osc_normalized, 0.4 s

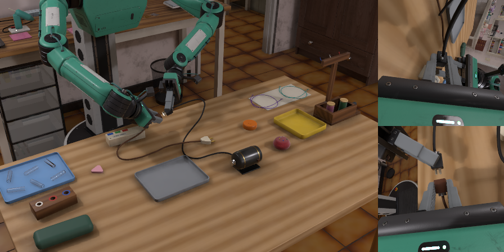R 757 -231 70, -14 79 -59, 94 -7 -32, 21. L 757 -178 85, 62 -64 -47, 27 -39 88, 17. Camera 1874 -978 857, -67 53 -52, 63 78 0

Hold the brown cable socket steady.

[0.000, 0.000, 0.000, 0.000, 0.000, 0.000, 1.00, -0.005, -0.027, -0.010, 0.000, 0.000, 0.000, 1.00]
